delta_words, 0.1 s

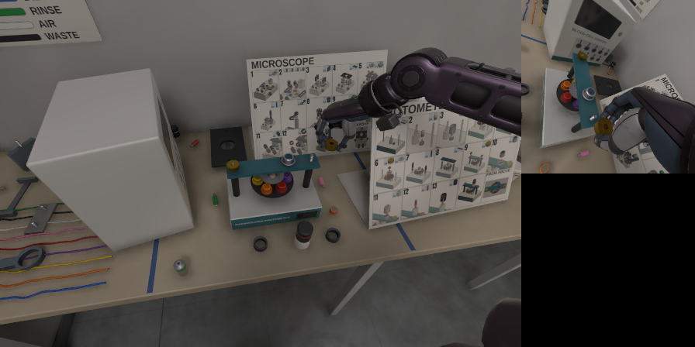R 151 353 403, 1 100 -1, -82 1 57, 21, tips 13 21 104, 20 55 105, 4 55 104, -9 36 47, -18 35 43. Base. Head -12 48. Camera 565, 0 74 67, 100 0 0

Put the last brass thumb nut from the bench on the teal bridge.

R left 27 down 13 away 13 cw 1 close 15t502515496i498492498m500495498r500500500l501499501 B500500500
